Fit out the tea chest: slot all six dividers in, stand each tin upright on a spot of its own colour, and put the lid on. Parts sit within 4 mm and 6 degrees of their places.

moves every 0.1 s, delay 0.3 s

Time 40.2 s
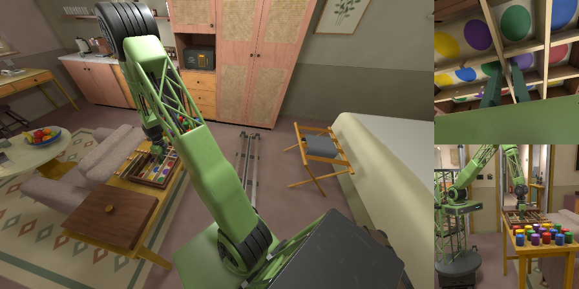C544 R412684408500600500524500597020e441513375

R484494498500483500500
R482497498500482500500
R482499498500481500500
R482499497500481500500
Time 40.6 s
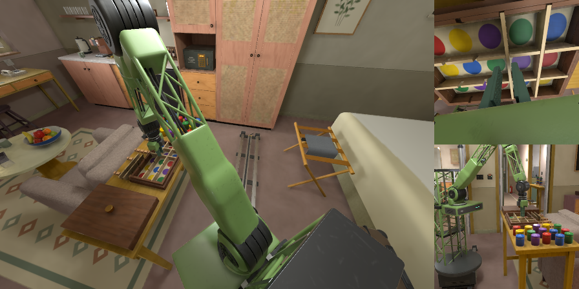C544 R408677408500600500508500600020e442510370

R482500497500482500500
R482500498500482500500
R482500498500482500500
R483500498500482500500
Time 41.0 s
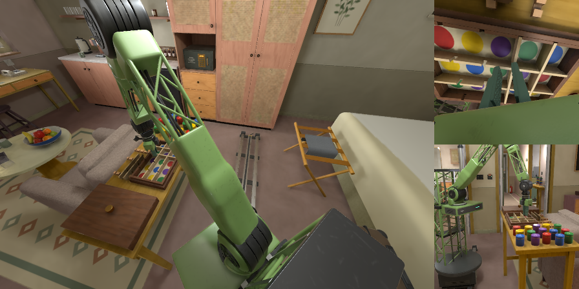C544 R400676407500600500480500598020e438511368

R482499497500482500500
R482500497500482500500
R482500498500482500500
R482500498500482501500
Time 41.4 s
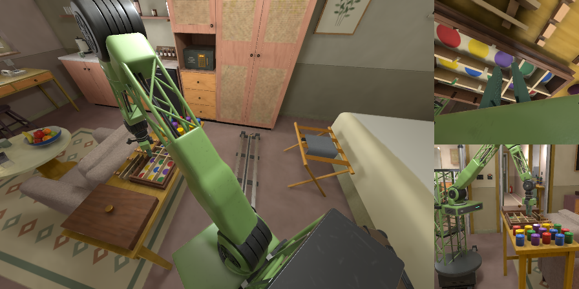C544 R392676406500600500454500589020e434512366

R482499497500481501500
R482499498500481500500
R482499498500482500500
R482500498500482500500
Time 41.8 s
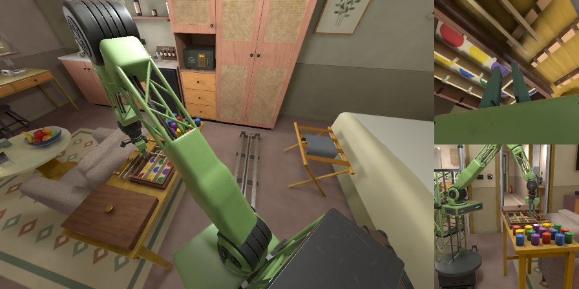C544 R385676405500600500434500575020e430514365

R482500498500482500500
R482501497500482500500
R483501497500483500500
R483502498500486500500
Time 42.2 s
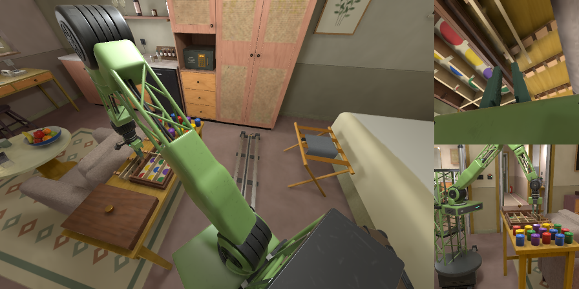C544 R377675404500600500414500551020e426516363

R485504499500490501500
R491504499500495501500
R498503499
hold
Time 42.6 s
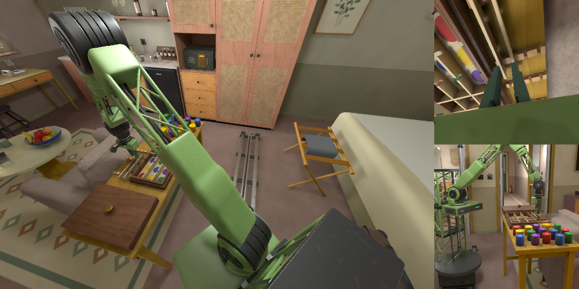C544 R370676403500600500405500531020e421518362

hold
hold
R496504489
R493509477
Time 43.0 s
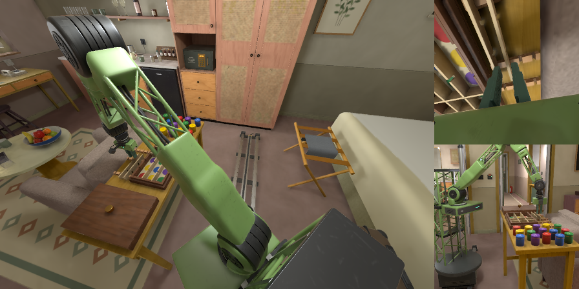C544 R367677402500600500403500524020e420520362

R492516473
R494519477
R496516485
R498509492
